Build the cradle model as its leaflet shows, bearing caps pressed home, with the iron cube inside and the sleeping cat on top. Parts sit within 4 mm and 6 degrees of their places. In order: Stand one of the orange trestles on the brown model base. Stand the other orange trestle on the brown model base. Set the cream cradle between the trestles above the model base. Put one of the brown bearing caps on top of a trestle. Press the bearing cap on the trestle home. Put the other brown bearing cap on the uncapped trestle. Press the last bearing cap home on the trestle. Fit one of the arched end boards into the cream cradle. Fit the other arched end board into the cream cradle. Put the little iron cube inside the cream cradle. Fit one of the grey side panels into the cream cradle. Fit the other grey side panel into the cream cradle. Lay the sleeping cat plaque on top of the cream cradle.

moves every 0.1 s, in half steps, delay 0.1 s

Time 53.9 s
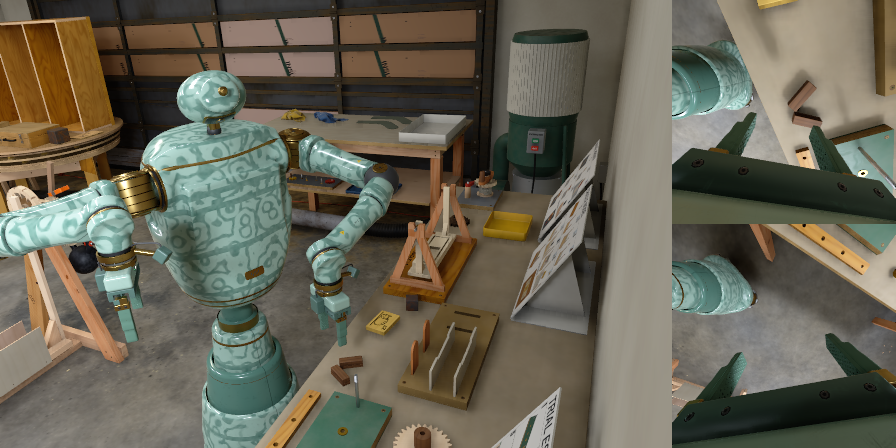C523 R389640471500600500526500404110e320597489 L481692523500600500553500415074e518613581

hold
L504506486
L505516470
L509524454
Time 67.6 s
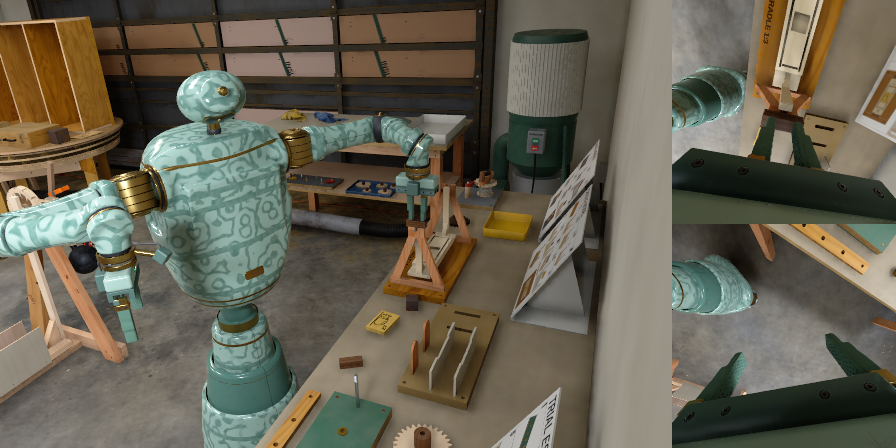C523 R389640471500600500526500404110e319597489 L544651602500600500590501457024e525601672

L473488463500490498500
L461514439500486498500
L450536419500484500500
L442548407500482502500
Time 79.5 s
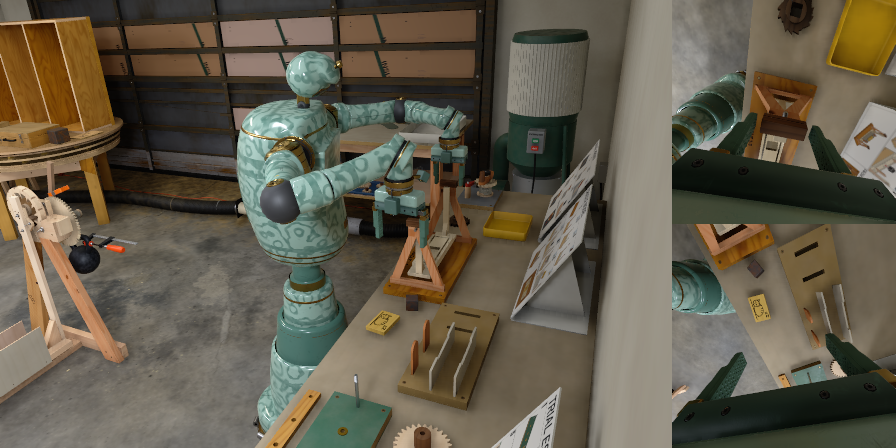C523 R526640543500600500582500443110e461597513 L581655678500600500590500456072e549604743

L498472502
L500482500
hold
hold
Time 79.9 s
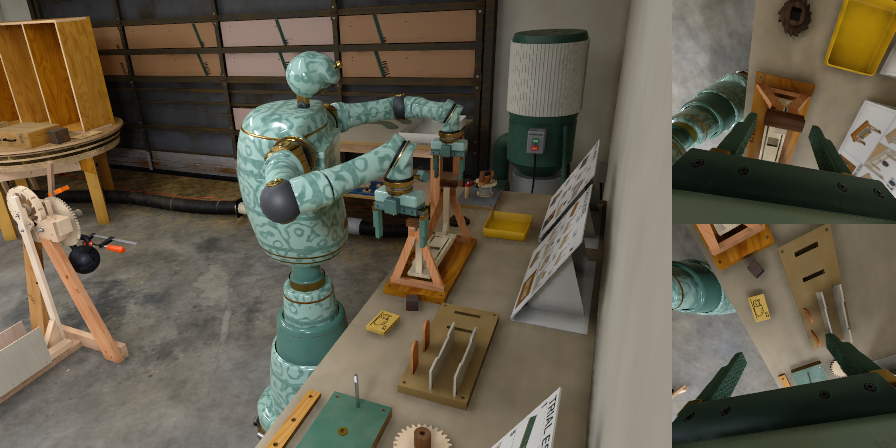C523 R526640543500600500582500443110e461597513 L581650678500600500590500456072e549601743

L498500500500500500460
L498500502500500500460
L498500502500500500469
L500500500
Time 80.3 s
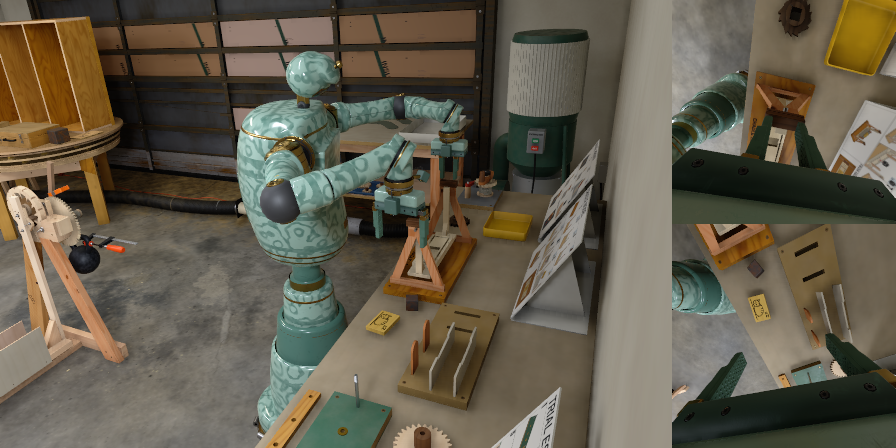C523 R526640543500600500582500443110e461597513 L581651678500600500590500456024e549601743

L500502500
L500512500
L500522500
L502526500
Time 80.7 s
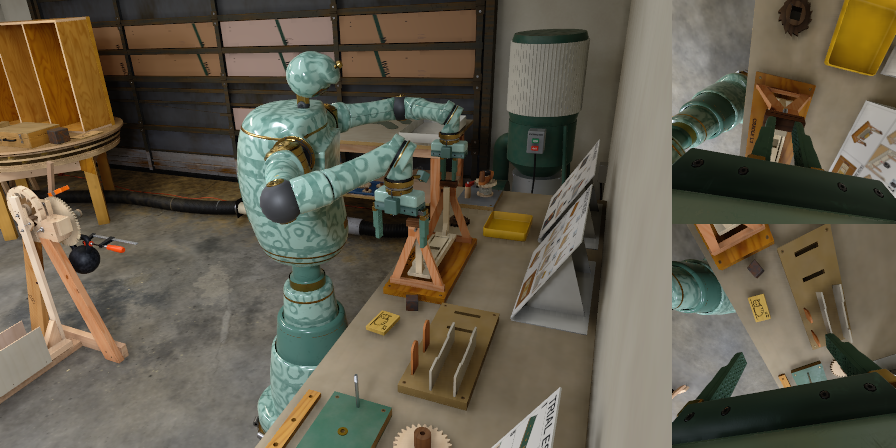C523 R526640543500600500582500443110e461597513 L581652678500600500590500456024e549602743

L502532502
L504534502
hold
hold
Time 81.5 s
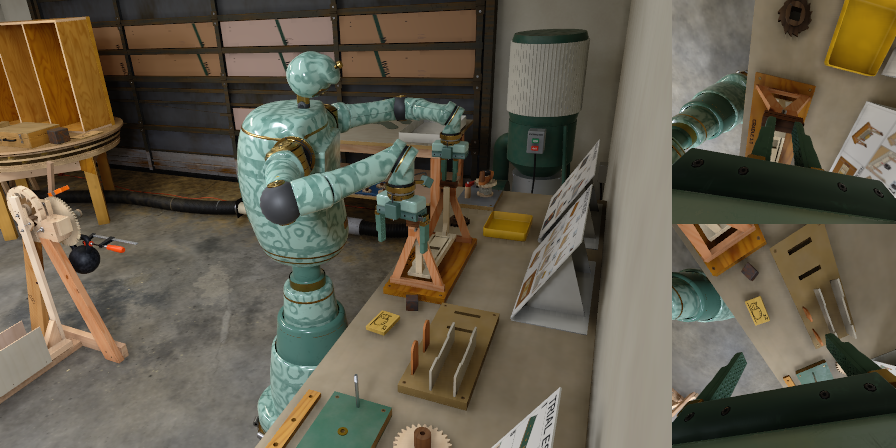C523 R528644542500600500574500433110e461598513 L581651679499600500590501456024e549602743

R515564478506562492500 L509462546
R521570475508566488460 L520472576
R525576475506570486460 L528482601
R525576475504570484460 L531484617
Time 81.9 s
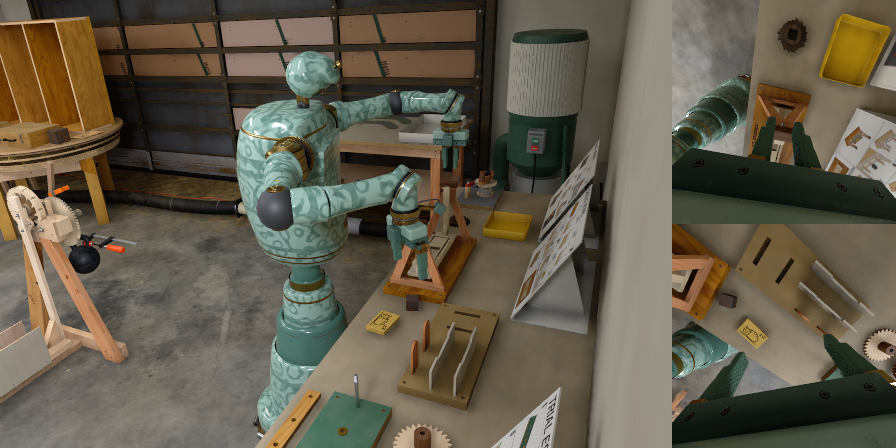C523 R532658537507600503536500407089e459600513 L585644690500600500590500456024e546598749

R523576473502570484483 L533486623
R523574471502568486500 L533486623
R521568473500566488500 L533490617
R519560478498558490500 L528492605
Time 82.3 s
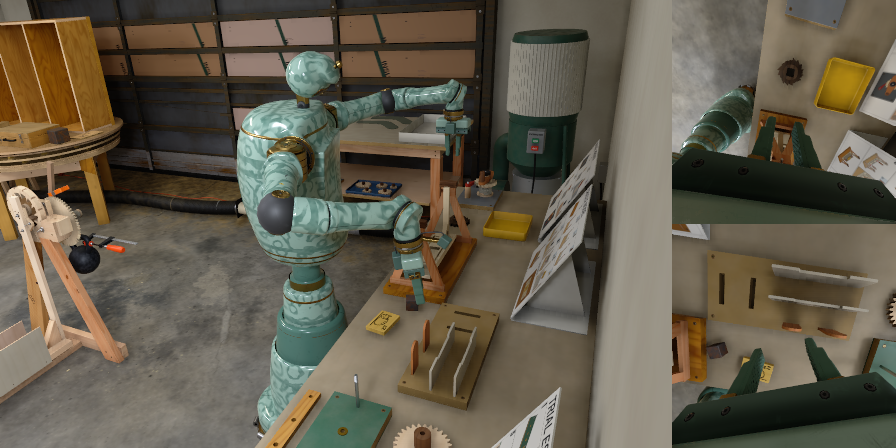C523 R537674532517599498486500401057e459603513 L592641716500600500590500456024e538599760

R514546482498546494500 L522494584
R508530488500532496500 L515494556
R504514492500518498500 L507498530
L502500510
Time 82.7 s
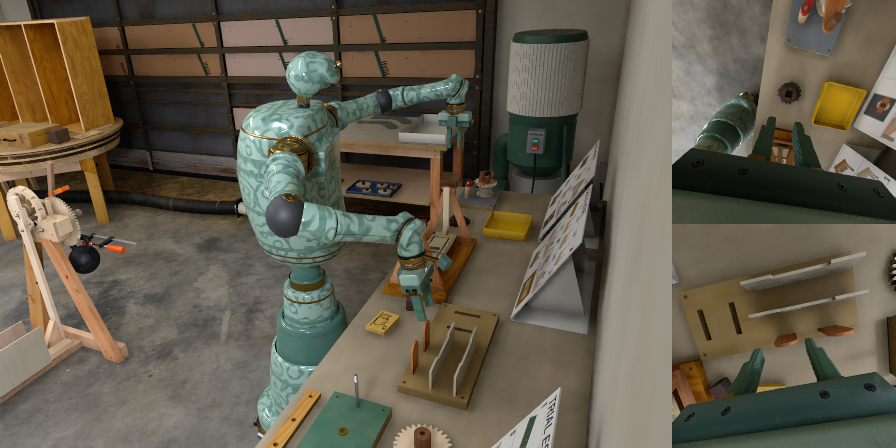C523 R539683528519598491457500410057e463605513 L596640732500600500590500456024e534599765

hold
hold
R498516500
R498536500500498502500
R500556500e520506502
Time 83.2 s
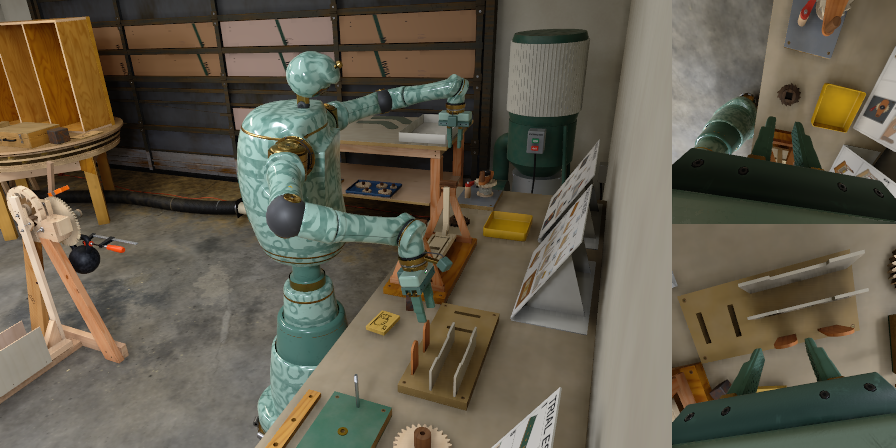C523 R540684528519598491456500410057e464606513 L596640732500600500590500456024e533599765

R500562500
R500554500
R498542500 L498498500
R498524500
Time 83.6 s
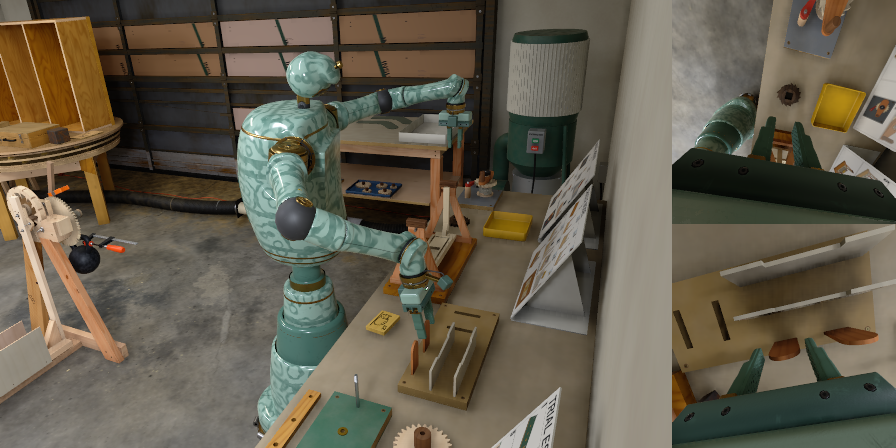C523 R540696528518598491457500410057e468608514 L596640732500600500590500456024e533599765

R500510500500500500460
R500504500500500500460
R500502500500500500460
R498500500500500500490
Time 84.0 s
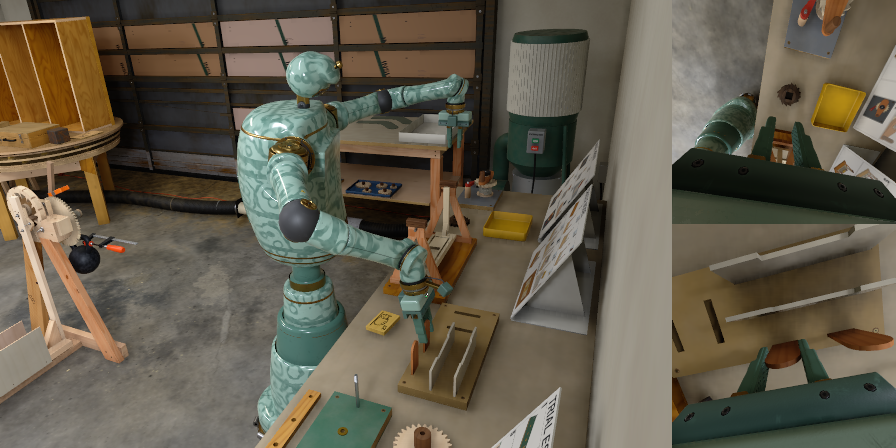C523 R540700528518598491457500410040e470609514 L596640732500600500590500456024e533599765

R498498500500500500490
R498480500500500500490
R500458502
R504450514500494500500
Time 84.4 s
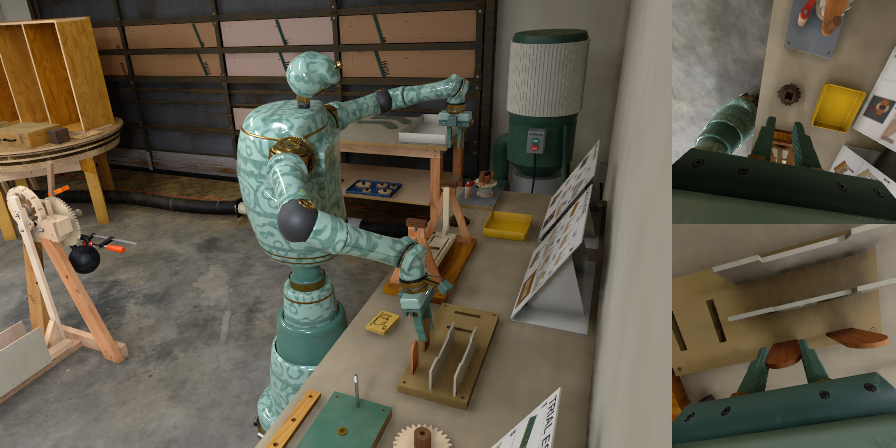C523 R539697528518598491457500410040e469609514 L596640732500600500590500456024e533599765

R511454530500488500500
R523454557500476500500
R536450583500466500500
R542448603500460500500
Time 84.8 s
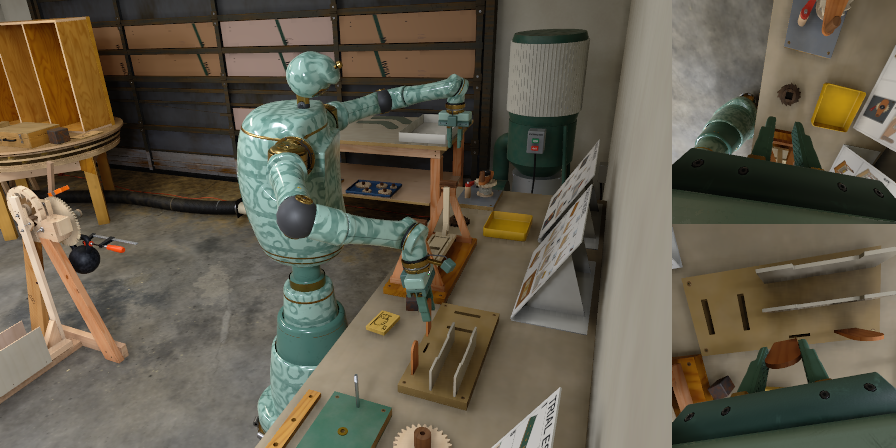C523 R543687537519598494469500405040e469607514 L596640732500600500590500456024e533599765

R545446613500460500500e570484516
R543448617500460500500e579480522
R543450617500460500500
R543458619502460500500
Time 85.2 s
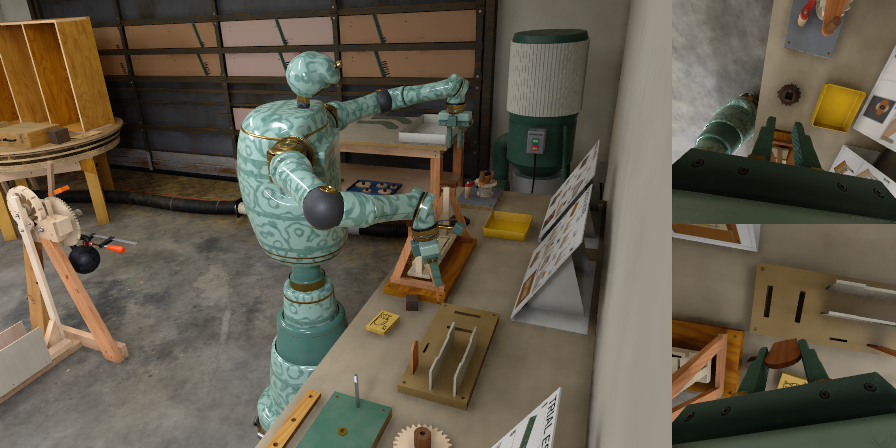C523 R552676560520598499498499400040e483604517 L596640732500600500590500456024e533599765

R543462621502460500500
R539472621500460500500
R535482621500460500500
R531492623502460500500
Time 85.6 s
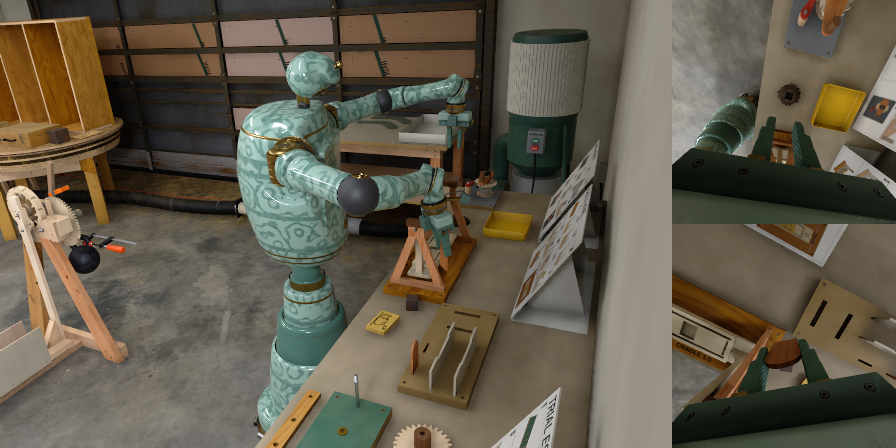C523 R561669586519598505527499404040e502601527 L596640732500600500590500456024e533599765

R529500627502460500500
R525510627502462498500
R521516630500460498500
R517524626500460498500
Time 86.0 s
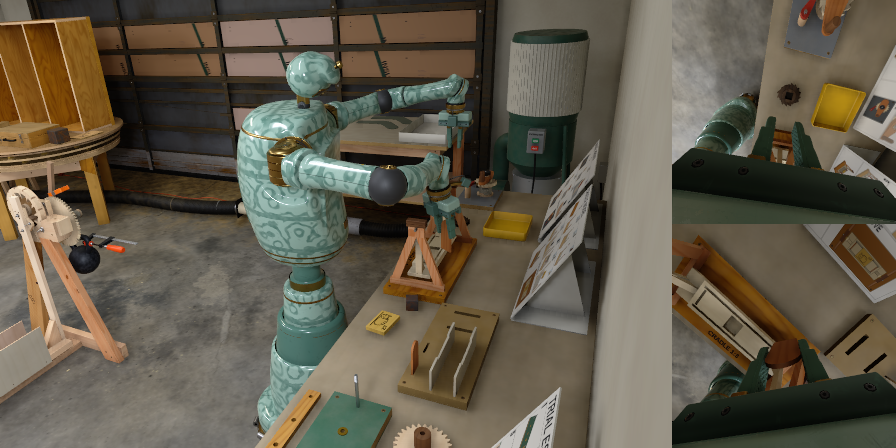C523 R567670613517598511553500416040e519603543 L596640732500600500590500456024e533599765

R515530628502460498500
R513532628502462498500
R511532626502462500500
R509532620500462500500
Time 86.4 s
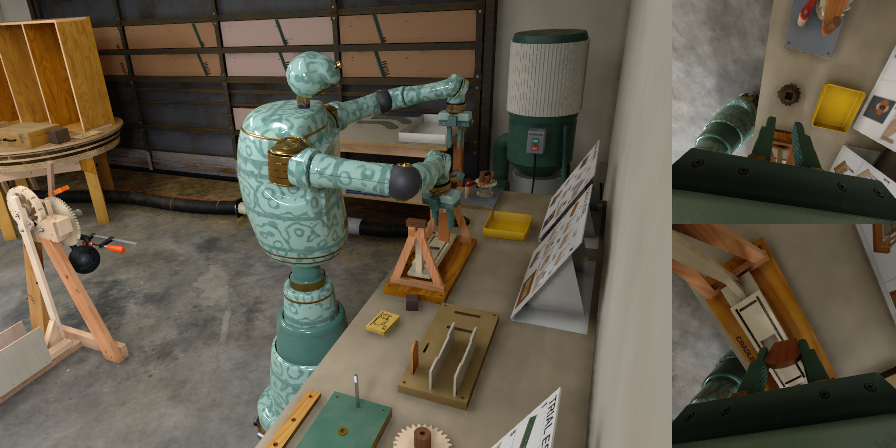C523 R570676640513598515576500435040e530609564 L596640732500600500590500456024e533599765

R509530610500464498500
R506524584502472498500
R503516558502480498500
R503508528
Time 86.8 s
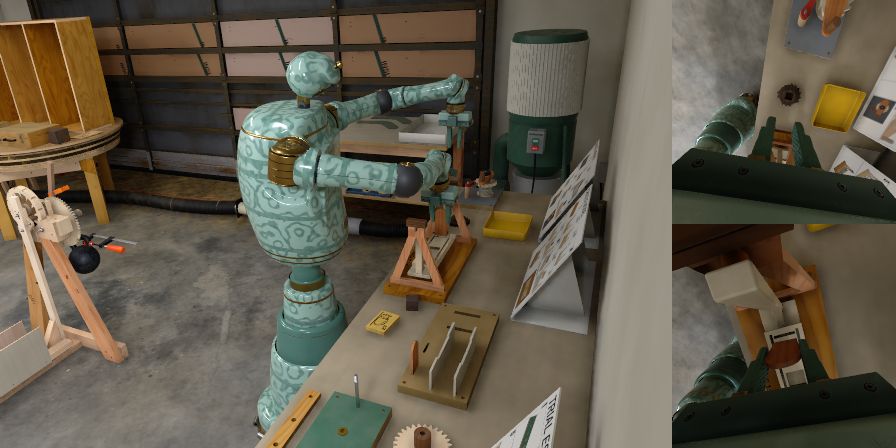C523 R571682661509598518589500454040e534616585 L596640732500600500590500456024e533599765

hold
R500500498500500500500
hold
R500500498
R502502496
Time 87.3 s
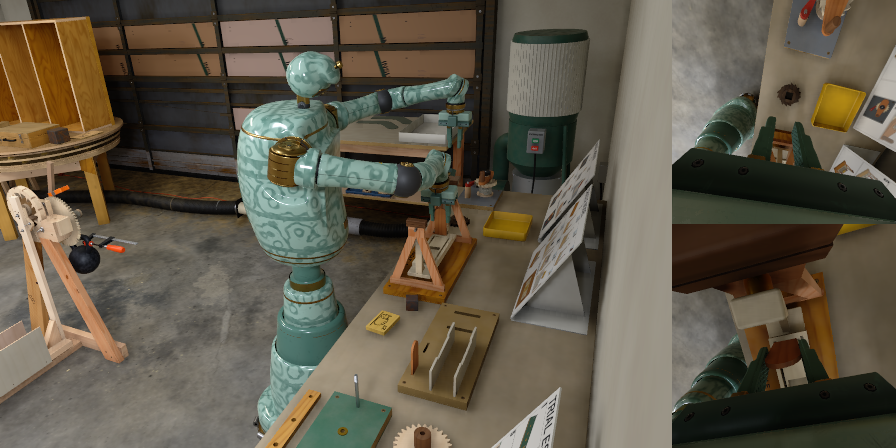C523 R571682663509598518590500457040e534617589 L596640732500600500590500456024e533599765

R502504492
R502504492
R502502494
R502502496
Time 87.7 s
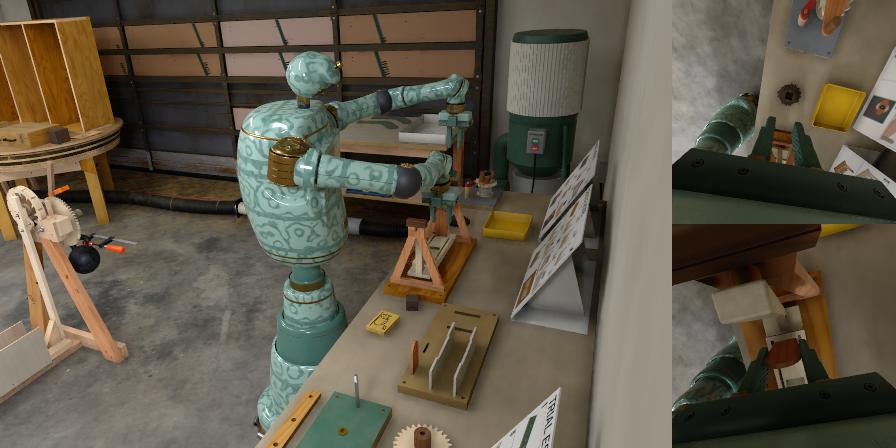C523 R572683662509598518590500457040e534617588 L596640732500600500590500456024e533599765

R500502498498498500500
R500508498
R498512500500500500500
R498516500
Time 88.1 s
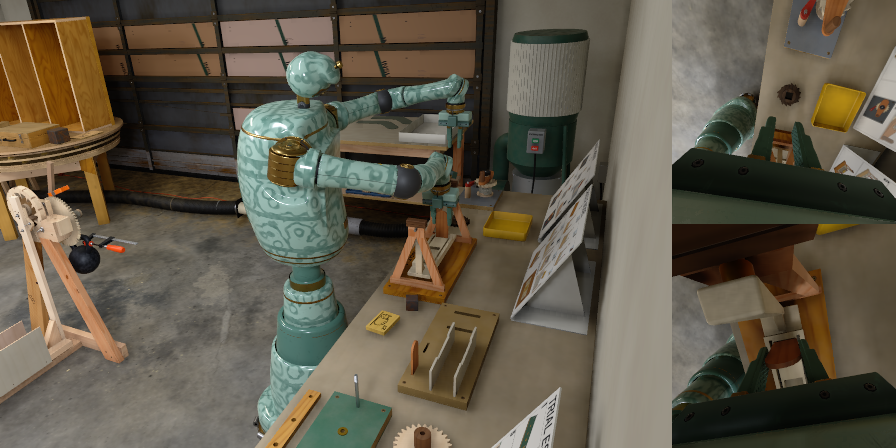C523 R572684661508598518591500457040e534618589 L596640732500600500590500456024e533599765

R500514500
R500508498
hold
hold
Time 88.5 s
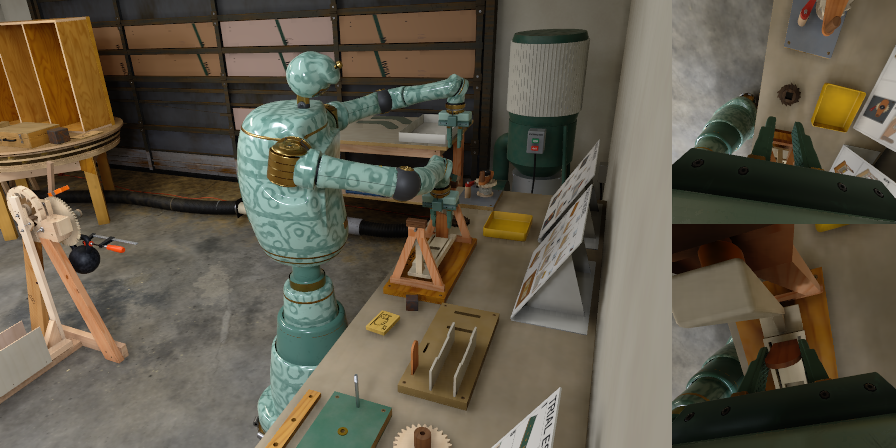C523 R572686661509598518590500457040e533619589 L596640732500600500590500456024e533599765

hold
R498504500500500502515
hold
R500502500500500500500
hold
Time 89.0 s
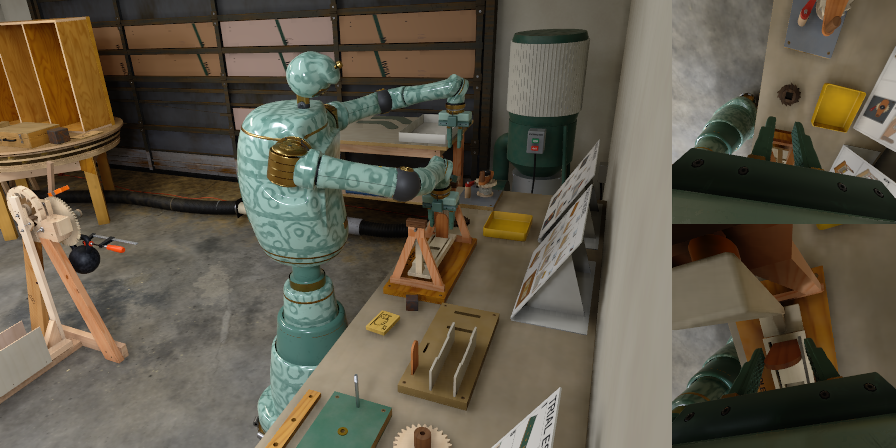C523 R572687661508598518590501457055e533620589 L596640732500600500590500456024e533599765

R498486500
R498466500
R494458490498502500500
R485466472498506500500e503468468
